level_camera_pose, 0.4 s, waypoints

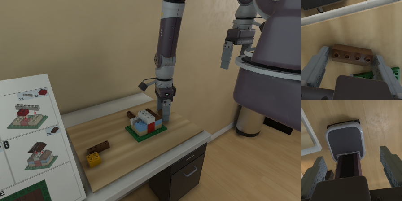R 320 150 615, 0 100 0, 86 0 51, 94. L 53 353 584, 0 100 0, 21 0 -98, 78. Base. Camera 379, 0 45 89, 100 -1 0
R580538404500600500586500551094 L513588396500600500521500402078 B500500500

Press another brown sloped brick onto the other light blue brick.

L513588396500600500522500402045
